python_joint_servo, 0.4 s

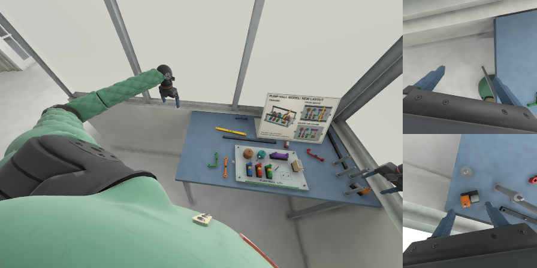R joints 82 69 -107 93 86 -66 -120, 732 -575 93, 0 0 -100, 58 81 0, 70. L joints 19 68 -22 105 70 -94 21, 659 588 170, 0 0 -100, 0 -100 0, 110. Torso joints 801. Base. Camera 128 38 754, 54 32 -78, 50 -87 0
right.servo_j([1.436, 1.204, -1.860, 1.618, 1.497, -1.150, -2.087])
right.gripper.move(0.070)
left.servo_j([0.336, 1.188, -0.376, 1.825, 1.216, -1.641, 0.374])
left.gripper.move(0.110)
torso.move(0.801)
base.move(0.000, 0.000, 0.000)

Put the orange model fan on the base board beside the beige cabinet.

right.servo_j([1.426, 1.202, -1.860, 1.615, 1.490, -1.139, -2.082])
